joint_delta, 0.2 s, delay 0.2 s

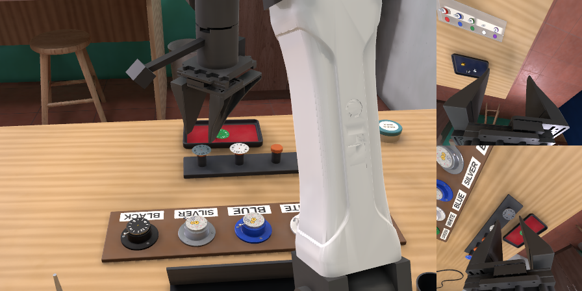R joints 8 26 85 69 90 52, 412 -217 869, 1 0 -100, 70 71 0, 38. L joints 0 22 79 77 90 2, 395 296 913, 3 0 -100, -4 100 0, 75. Camera -127 -162 1194, 83 -12 -54, -15 -99 -1

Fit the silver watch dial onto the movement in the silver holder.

R499505499498500496500
